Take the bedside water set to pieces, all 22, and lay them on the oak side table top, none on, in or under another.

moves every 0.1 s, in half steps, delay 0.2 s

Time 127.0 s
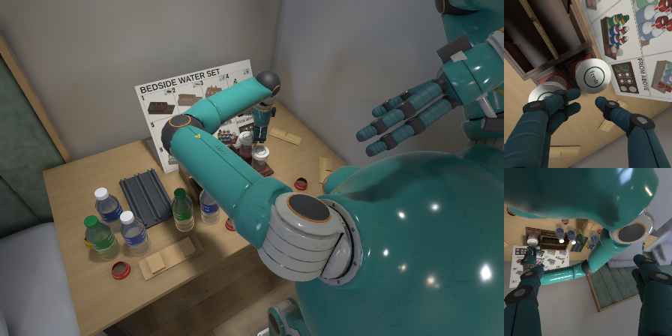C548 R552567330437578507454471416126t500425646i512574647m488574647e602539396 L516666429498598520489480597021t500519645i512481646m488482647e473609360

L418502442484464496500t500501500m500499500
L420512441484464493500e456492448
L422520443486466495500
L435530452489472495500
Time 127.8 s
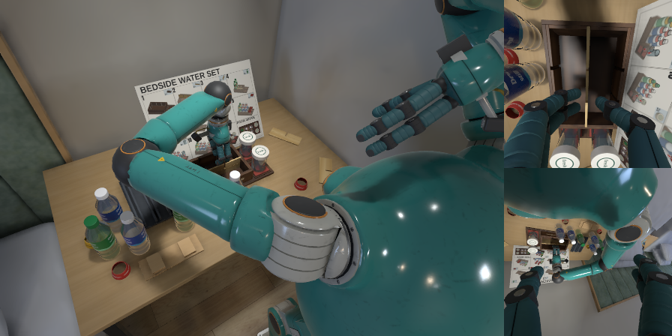C548 R552567329437578507454471416126t500425646i512574647m488574647e602539396 L486672406500600501446500584020t500519645i512482646m488482647e455608338

hold
hold
hold
L500518500499502501500t500499500i500501500m500501500
L500536500t500495499i500504499m500504499
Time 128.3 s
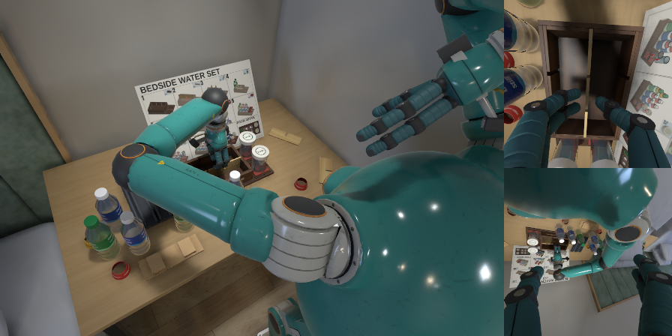C548 R552567330437578507454471416126t500425646i512574647m488574647e602539396 L485676405500600500444500583020t500519645i512482646m488482647e455610337

L500540500500502500500t500499500i500501500m500501500
L499532499t500495499i500504499m500504499
L499520499t500499500i500501500m500501500
Lt500495499i500504499m500504499
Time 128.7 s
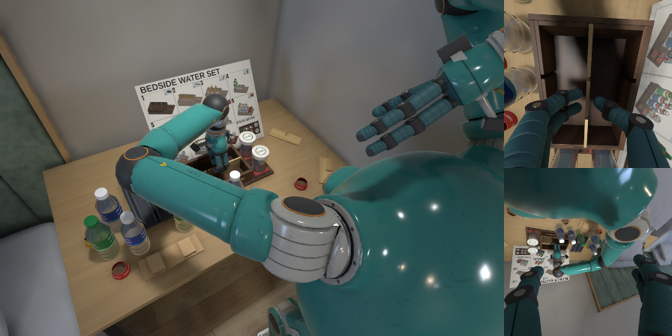C548 R552567330437578507454471416126t500425646i512574647m488574647e602539396 L485682405500600500445500584016t500517645i512484646m488484646e456613338

Lt500502501i500499501m500499501
Lt500499501i500502501m500502501
Lt500498501i500503501m500503501
Lt500496500i500504500m500505500
Lt500495500i500505500m500505500
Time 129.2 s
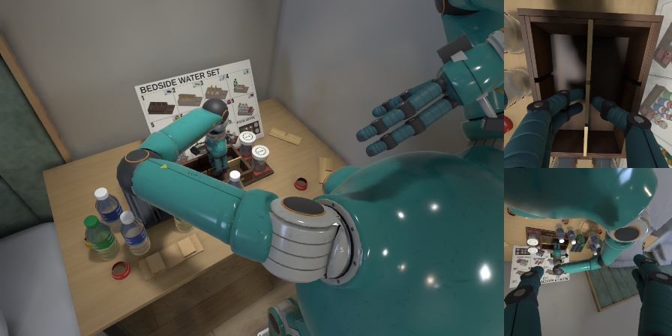C548 R552567330437578507454471416126t500425646i512574647m488574647e602539396 L485684405500600500446500584012t500515645i512486646m488485647e456614338

Lt500496500i500505500m500505500
Lt500496500i500505500m500505500
Lt500498499i500502499m500502499
Lt500493497i500505497m500506497
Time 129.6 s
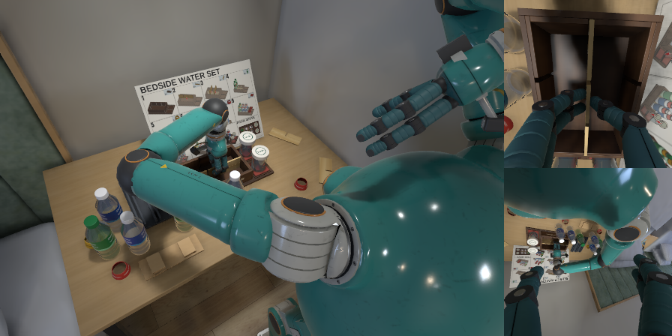C548 R552567330437578507454471416126t500425646i512574647m488574647e602539396 L485684405500600500446500584003t500510645i512490647m488490647e456614338

Lt500489494i500509495m500509495
Lt500488494
Lt500488494i500510496m500510496
hold
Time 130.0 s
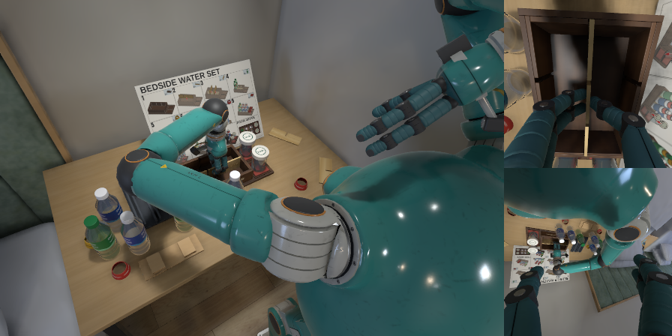C548 R552567330437578507454471416126t500425646i512574647m488574647e602539396 L485684405500600500446500584000t500509645i512491646m488492646e456614338

hold
L500474500
L500446500
L500428500
L499428499
L487434499501500501500
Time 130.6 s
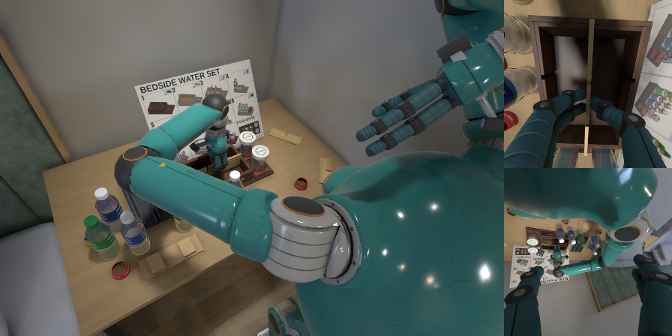C548 R552567330437578507454471416126t500425646i512574647m488574647e602539396 L485679405500600500446500584000t500509645i512492646m488492647e455611337

L470442497503500503500
L443446493506498503500
L421448491509498505500
L405452490510496507500
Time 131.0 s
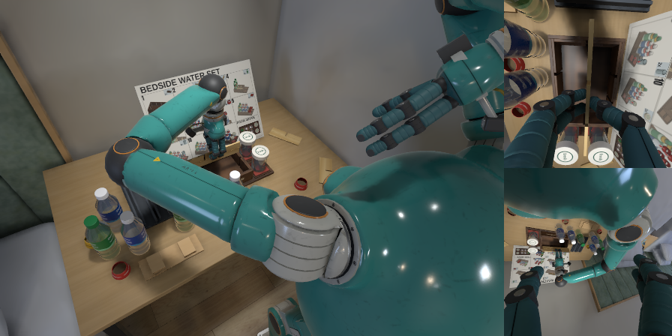C548 R552567330437578507454471416126t500425646i512574647m488574647e602539396 L482664405499600501446498584000t500509645i512492646m488492647e453604335

L401460489510496507500
L398466489510496507500
L395472489512496508500
L395478489512496508500
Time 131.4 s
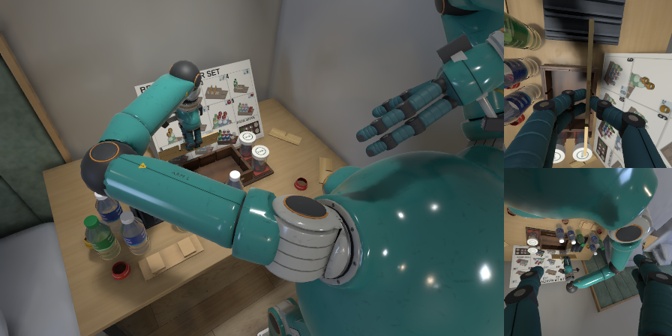C548 R552567330437578507454471416126t500425646i512574647m488574647e602539396 L463654403495600508444490582000t500509645i512492646m488492647e449598325

L394482488510496510500
L395488489510496510500
L394494488512494508500
L394502488512494508500
